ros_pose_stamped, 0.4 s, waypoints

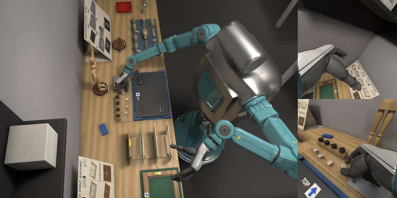R 512 -346 27, 4 57 -82, 100 -8 0, 11, tips 15 29 124, 16 65 125, 6 43 74. L 510 310 608, 79 -37 -49, -37 -92 11, 96, tips 15 12 123, 21 -106 124, 4 -106 125. Base. Camera 705 472 1591, -19 -40 -90, -92 38 3
right_pose: {position: {x: 0.5122, y: -0.3456, z: 0.0268}, orientation: {x: -0.700, y: -0.648, z: -0.219, w: 0.204}}
right_gripper: {position: 0.0105}
right_thumb: {thumb_x: 0.0154, thumb_y: 0.0285, thumb_z: 0.1236}
right_index: {index_x: 0.0156, index_y: 0.0650, index_z: 0.1246}
right_middle: {middle_x: 0.0062, middle_y: 0.0431, middle_z: 0.0739}
left_pose: {position: {x: 0.5101, y: 0.3097, z: 0.6084}, orientation: {x: 0.853, y: -0.135, z: 0.484, w: 0.141}}
left_gripper: {position: 0.0960}
left_thumb: {thumb_x: 0.0152, thumb_y: 0.0120, thumb_z: 0.1231}
left_index: {index_x: 0.0212, index_y: -0.1056, index_z: 0.1242}
left_middle: {middle_x: 0.0041, middle_y: -0.1062, middle_z: 0.1253}
base: {forward: 0.0000, left: 0.0000, turn_left: 0.000}

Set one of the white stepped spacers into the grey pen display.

right_pose: {position: {x: 0.5123, y: -0.3427, z: 0.0221}, orientation: {x: -0.700, y: -0.648, z: -0.219, w: 0.203}}
right_gripper: {position: 0.0144}
right_thumb: {thumb_x: 0.0154, thumb_y: 0.0262, thumb_z: 0.1244}
right_index: {index_x: 0.0158, index_y: 0.0681, index_z: 0.1253}
right_middle: {middle_x: 0.0061, middle_y: 0.0437, middle_z: 0.0744}
left_pose: {position: {x: 0.5100, y: 0.3097, z: 0.6085}, orientation: {x: 0.854, y: -0.135, z: 0.483, w: 0.141}}
